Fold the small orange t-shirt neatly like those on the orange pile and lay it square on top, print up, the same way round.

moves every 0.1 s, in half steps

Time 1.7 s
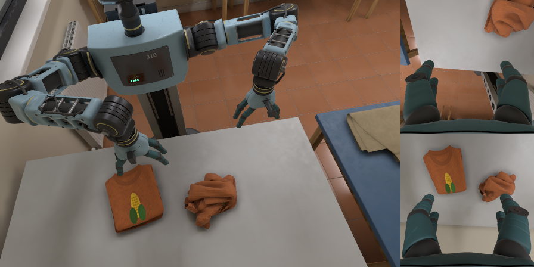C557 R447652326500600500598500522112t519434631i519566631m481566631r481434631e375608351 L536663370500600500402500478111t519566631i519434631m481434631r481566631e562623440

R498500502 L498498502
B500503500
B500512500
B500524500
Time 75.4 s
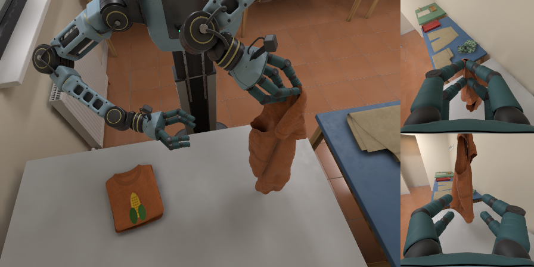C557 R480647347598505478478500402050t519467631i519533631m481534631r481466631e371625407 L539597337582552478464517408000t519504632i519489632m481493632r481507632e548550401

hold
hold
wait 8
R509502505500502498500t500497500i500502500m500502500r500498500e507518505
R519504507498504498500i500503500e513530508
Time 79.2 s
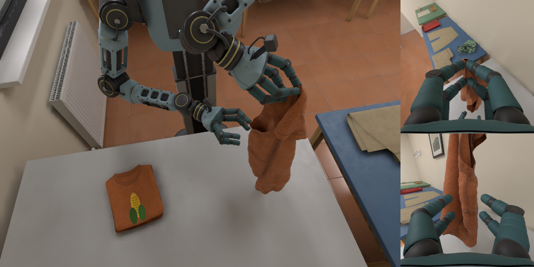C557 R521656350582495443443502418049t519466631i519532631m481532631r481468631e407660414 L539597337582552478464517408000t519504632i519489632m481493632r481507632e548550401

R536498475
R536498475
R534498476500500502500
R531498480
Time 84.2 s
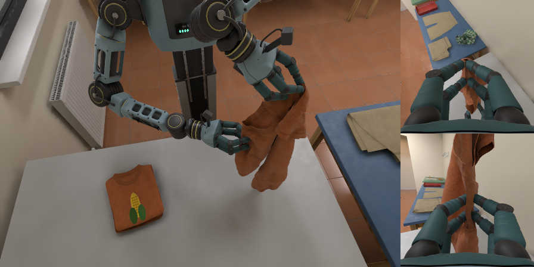C557 R523652341595493469469488406000t519499631i519515630m481513631r481497631e405653397 L541597339574564481468509406000t519504632i519489632m481493632r481507632e554549402

R460476494479458505500 L509500509495490522500
R463476493479458503500 L507502511495490522500e525498510
R462474495481456503500 L509502511495490522500e527496510
R464474495481456505500 L508502513497490524500e527498510
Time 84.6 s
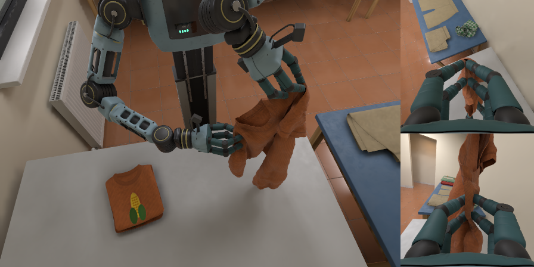C557 R517648340600493493492477403000t519499631i519515630m481513631r481497631e402648391 L542597340567572483472503404000t519504632i519489632m481493632r481507632e559549403

R464474497481458505500 L506502515497490524500
R466474499481458505500 L506502515495490523500
R466472499481460507500 L504502515495490522500
R465470501486474514500 L504504517495490522500
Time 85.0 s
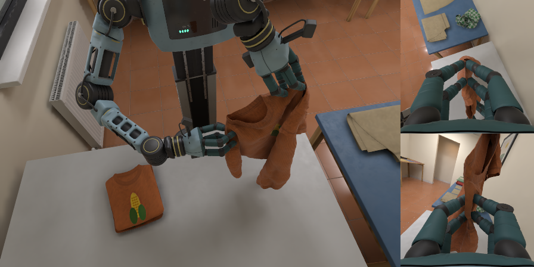C557 R510644340598497519517465408000t519499631i519515630m481513631r481497631e402644384 L542598342557581484478497402000t519504632i519489632m481493632r481507632e564549405

R465470503490490525500 L504504517497490522500
R465470505494504531500 L504504517497490524500
R465468507495510536500 L501504518497490524500
R467468507495512536500 L501506520495490523500
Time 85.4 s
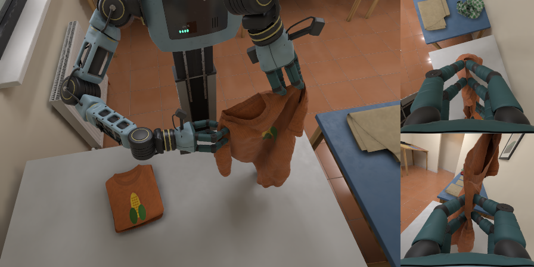C557 R505639340597515518522466409000t519499631i519515630m481513631r481497631e395635381 L542599344547587485484492402000t519504632i519489632m481493632r481507632e569549407

R467468507497512536500 L501506520495490522500
R469468508497512536500 L501508520495490522500
R468468510497512536500 L501506518495490522500
R470468510497510536500 L499508520495490523500
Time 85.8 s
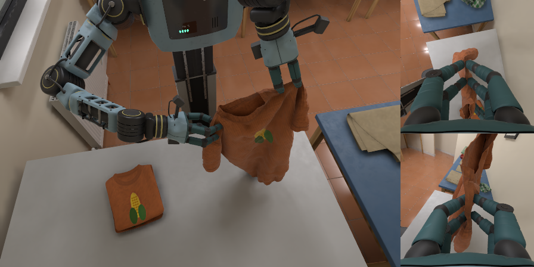C557 R499635341593534511523469408000t519499631i519515630m481513631r481497631e387624380 L542600347537592485491488401000t519504632i519489632m481493632r481507632e575551409

R470466512497510536500 L497508522497490524500e532506519
R472466514497510536500 L497508522497490524500
R472464514495512536500e485444492 L497508524497492522500
R472466514495512538500e489446490 L497508524495492522500
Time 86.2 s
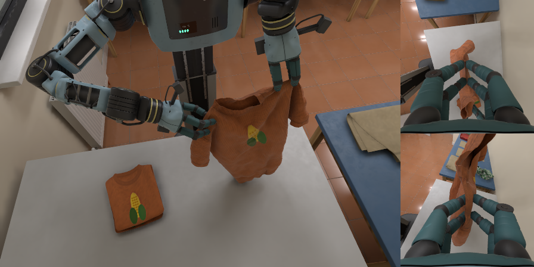C557 R494630343585552505523471407000t519499631i519515630m481513631r481497631e383615379 L541602350526595485497485401000t519504632i519489632m481493632r481507632e580551412

R472466514495512538500e493450489 L497510524495490522500
R472466514497512538500 L495510523495490523500
R472464514497512536500 L494512525495490523500
R474464514497512536500 L494512525495490523500
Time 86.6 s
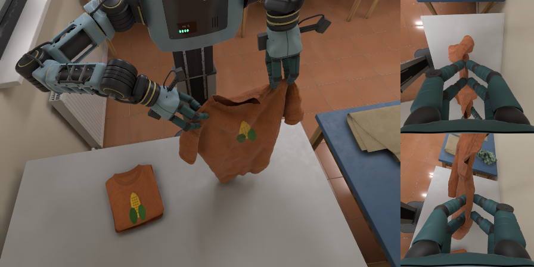C557 R490626344574567499522474406000t519499631i519515630m481513631r481497631e382607377 L540604353517597483504482402000t519504632i519489632m481493632r481507632e586553416

R473464516497512536500 L494512527497490524500
R473464518495512538500 L492512527497490522500
R475464519495512538500 L492512529497492522500
R475464519495512538500 L490512529495492522500
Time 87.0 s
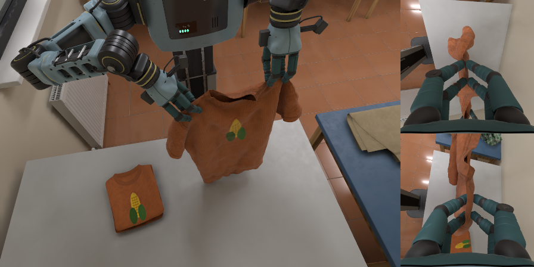C557 R485621346559580493521476405000t519499631i519515630m481513631r481497631e385602374 L539606357505598481512481403000t519504632i519489632m481493632r481507632e591556420

R477464521497512536500 L490512529495490523500
R477464521497512536500 L488514529495490523500
R479464521497512536500 L488514531497490524500e528518528
R481466522497510534500 L486514528497492522500
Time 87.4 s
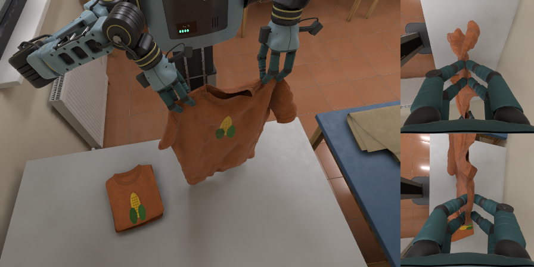C557 R481615349539591487519478404000t519499631i519515630m481512631r481497631e390596370 L536609361493597478520480404000t519504632i519489632m481493631r481507632e597560424

R483468520498510532500 L488512527497492520500m500539469
R486474516496508526500 L489508523498494516500
R488480512497506520500 L492506517498496512500
L494504511
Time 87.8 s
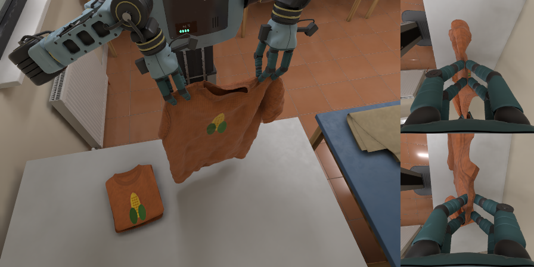C557 R478611352526595484518479404000t519499631i519515630m481512631r481497631e395591367 L535610364485596477525481405000t519504632i519489632m481493632r481507632e600562427

hold
hold
hold
R499498504
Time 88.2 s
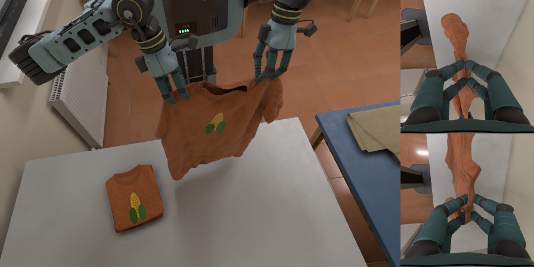C557 R478610352524596484518480404000t519499631i519515630m481512631r481497631e396590366 L534610364484596477525481405000t519504632i519489632m481493632r481507632e600562428

hold
hold
hold
hold
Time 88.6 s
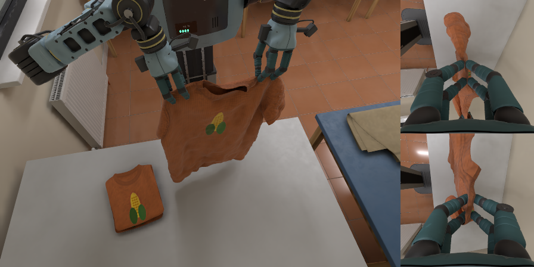C557 R478610352524596484518480404000t519499631i519515630m481512631r481497631e396590366 L535610365484596477525481405000t519504632i519489632m481493632r481507632e600562428

hold
hold
hold
hold
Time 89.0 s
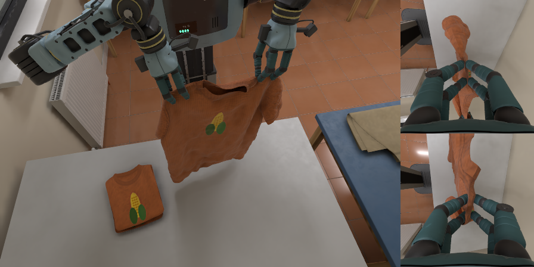C557 R478610352524596484518480404000t519499631i519515630m481512631r481497631e396590366 L534610364484596477525481405000t519504632i519489632m481493632r481507632e600562428

hold
hold
hold
hold
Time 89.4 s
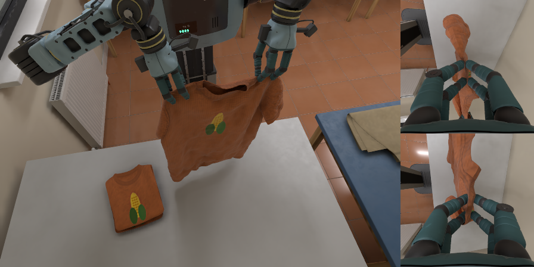C557 R478610352524596484518480404000t519499631i519515630m481512631r481497631e396590366 L534610364484596476525481405000t519504632i519489632m481492632r481507632e600562428

Lm500540468
hold
Lr500461468
hold
hold
